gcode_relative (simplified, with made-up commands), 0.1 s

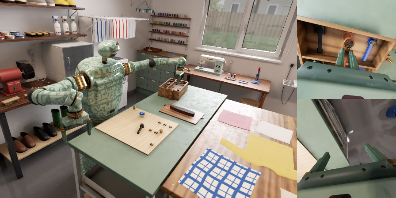R 432 -527 174, 1 0 -100, -21 -98 0, 110. L 400 695 133, 1 -1 -100, 13 -99 1, 13. Base. Camera 1112 -988 757, -48 77 -42, 83 56 7

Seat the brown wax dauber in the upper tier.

T2 G91 G1 X0.3 Y0.6 Z-3.6 A0.0 B0.1 C0.2 S7.4
